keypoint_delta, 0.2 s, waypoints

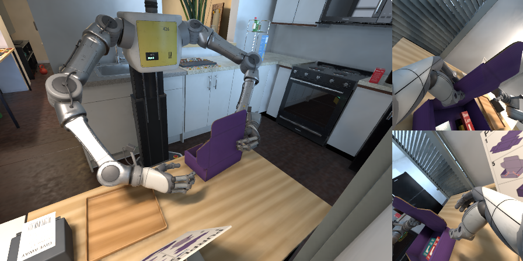R -20 461 463, 66 30 69, 72 0 -69, 57, tips 13 14 134, 25 88 135, 6 88 135, -11 89 132. L 215 467 646, -84 17 -52, -53 0 85, 3, tips 15 -29 134, 25 -48 134, 5 -49 134, -11 -52 132. Base. Camera 1397, 3 53 85, 100 -5 0

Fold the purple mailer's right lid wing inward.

R539514498525472494518472476t500500500i500500500m500500500r500500500 L498507500502502496497502503t503470489i494514493m500507496r500500500 B500500500
